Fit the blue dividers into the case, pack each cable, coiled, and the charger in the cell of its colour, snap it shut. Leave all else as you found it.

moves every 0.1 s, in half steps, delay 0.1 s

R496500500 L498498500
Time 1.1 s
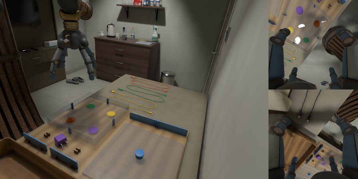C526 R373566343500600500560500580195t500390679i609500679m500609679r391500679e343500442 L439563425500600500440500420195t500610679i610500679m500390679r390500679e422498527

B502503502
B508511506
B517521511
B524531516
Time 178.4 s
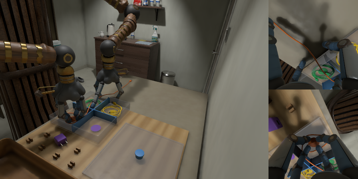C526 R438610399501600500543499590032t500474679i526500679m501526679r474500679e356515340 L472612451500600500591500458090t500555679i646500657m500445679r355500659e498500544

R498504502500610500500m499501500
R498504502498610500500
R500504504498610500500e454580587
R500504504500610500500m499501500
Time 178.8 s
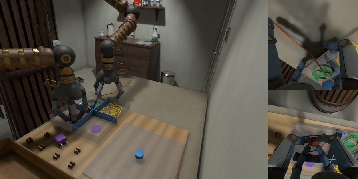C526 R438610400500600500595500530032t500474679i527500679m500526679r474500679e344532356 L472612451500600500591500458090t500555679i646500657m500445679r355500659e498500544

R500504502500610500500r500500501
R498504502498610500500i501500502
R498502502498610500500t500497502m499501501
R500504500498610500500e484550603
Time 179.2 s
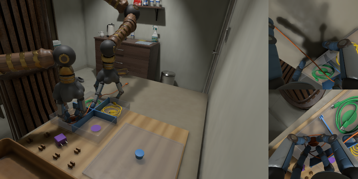C526 R438610400500600500587500451033t500473679i526499679m500526679r474500679e337545376 L472612451500600500591500458090t500555679i646500657m500445679r355500659e498500544

R500504500498610502500t500498501i502501501r499500500
R500504500498610502500m500501500r499500500
R500504500498610500500t500499500
R498504500498610500500i502502501e500520572
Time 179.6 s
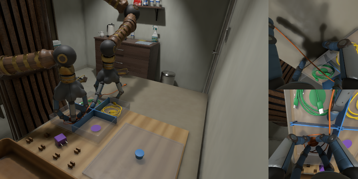C526 R439610400500600501523501403034t500473679i526499679m499527679r474500679e335552394 L472612451500600500591500458090t500555679i646500657m500445679r355500659e498500544

R498504498498608502500
R498504498498602502500
R496504500498598500500t500500501i503503501
R496504498500598500500t500501500m501500500
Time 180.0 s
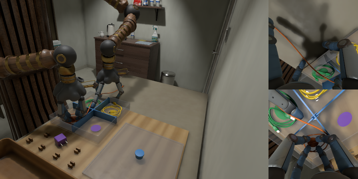C526 R439610400500600501457500410035t500473679i525499679m500527679r474500679e336554403 L472612451500600500591500458090t500555679i646500657m500445679r355500659e498500544

R496504498500596502500i504503500
R496504498500596502500t500499500
R496502498500596502500r500499500
R496502498500564500500i503500501e501498488
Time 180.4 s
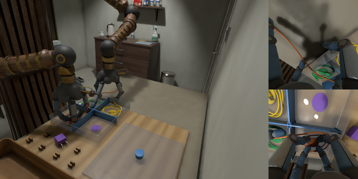C526 R439610400500600501405500469033t500474679i527502678m501526679r474501679e335555404 L472612451500600500591500458090t500555679i646500657m500445679r355500659e498500544

R496502500498496500500i502500501
R496500500498446500500m499500500
R498498500500430500500i501499501
R498488500500434500500i500499501
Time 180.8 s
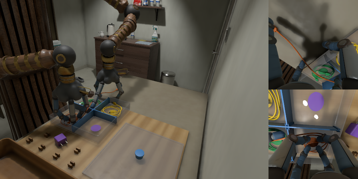C526 R438610400500600500415500447034t500473679i529502679m500526679r474500679e335553397 L472612451500600500591500458090t500555679i646500657m500445679r355500659e498500544

R496472500500452500500i499498501e509486455
R498458502500470500500t500501500i498499500e512484449
R498450502500478500500i498499499e516482448
R498450500500482500500e517484454
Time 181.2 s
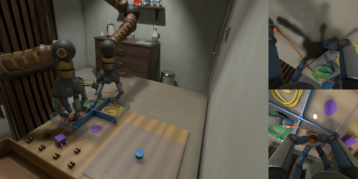C526 R438602400500600500434500425033t500474679i527500680m500526679r474500679e337549386 L472612451500600500591500458090t500555679i646500657m500445679r355500659e498500544

R498460500502482500500e515488472
R498474502502486500500e512494487
hold
hold
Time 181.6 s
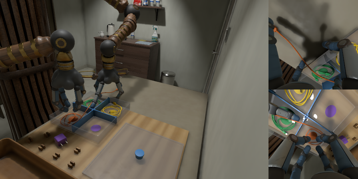C526 R438596400500600500441500419033t500474679i526500679m500526679r474500679e338547381 L472612451500600500591500458090t500555679i646500657m500445679r355500659e498500544

R498500500500500500500
hold
R498500500500480500500
R498500502500438500500
R498502500500406500500
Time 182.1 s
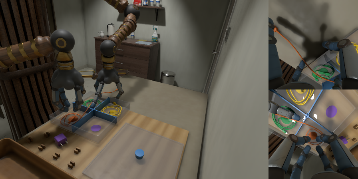C526 R438596400499600500452500412033t500474679i526500679m500526679r474500679e339545376 L472612451500600500591500458090t500555679i646500657m500445679r355500659e498500544

R500502500500396500500
R500502500502394498500
R498502502502394498500e533432405
R498502502502394500500
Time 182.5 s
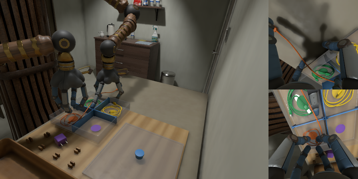C526 R438597399499600500528500404033t500474679i526500679m500526679r474500679e345532355 L472612451500600500591500458090t500555679i646500657m500445679r355500659e498500544

R498502502502394500500
R498502500502396500500
R498502500500396500500e550420435
R498502500500394500500
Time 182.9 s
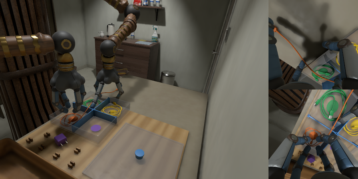C526 R438598399499600499589500454033t500474679i527500679m500526679r474500679e355515340 L472612451500600500591500458090t500555679i646500657m500445679r355500659e498500544

R498502502502394500500
R498502502502396500500
R498500500502396500500
R498500500502394500500e566418471
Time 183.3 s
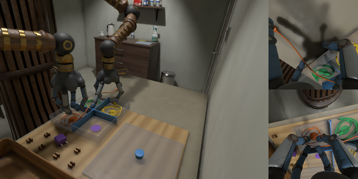C526 R438599399500600499595500532033t500474679i527500679m500526679r474500679e367499330 L472612451500600500591500458090t500555679i646500657m500445679r355500659e498500544

R500502500500394500500
R500502502500396500500
R498500502502396500500
R498500500500394500500e571422498
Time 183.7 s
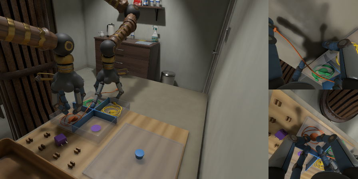C526 R438599399501600499543500591033t500474679i527500679m500526679r474500679e381482326 L472612451500600500591500458090t500555679i646500657m500445679r355500659e498500544

R498502500500394500500
R498502502500396502500
R500500502500396500500
R500500500500394500500
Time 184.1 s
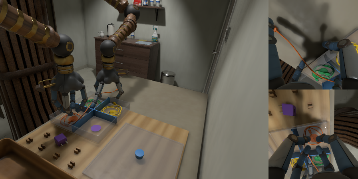C526 R438600399501600500464500593033t500474679i527500679m500526679r474500679e397466328 L472612451500600500591500458090t500555679i646500657m500445679r355500659e498500544

R498500500500394500500e577430533
R498502502500394500500
R498502502500396502500
R498500500500398502500e556456539
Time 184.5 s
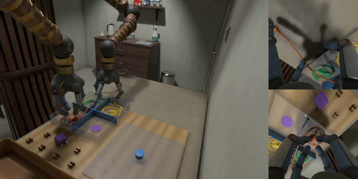C526 R438601399501600500408501538033t500474679i527500679m500526679r474500679e413451336 L472612451500600500591500458090t500555679i646500657m500445679r355500659e498500544

R498500500500402500500e528480521
R498502502502408500500e509496507
R498508502500410500500e504508502
R498514500500412500500e498520500
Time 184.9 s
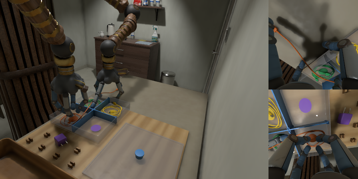C526 R438601399500600501403500475033t500474679i527500679m500526679r474500679e416449339 L472612451500600500591500458090t500555679i646500657m500445679r355500659e498500544

R498522500500440500500e494528497
R498532502500476500500e494540499
R498534502e494540499
R498528502e494532499
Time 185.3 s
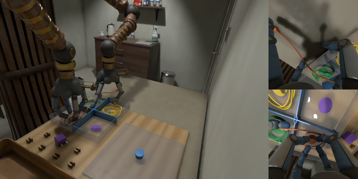C526 R438607399499600500424500435033t500474679i527500679m500526679r474500679e415457338 L472612451500600500591500458090t500555679i646500657m500445679r355500659e498500544

R498516502e494524499
R498506502500502500500e485522492
R498504500500524500500t500499500e455542475
R498504500500554500500
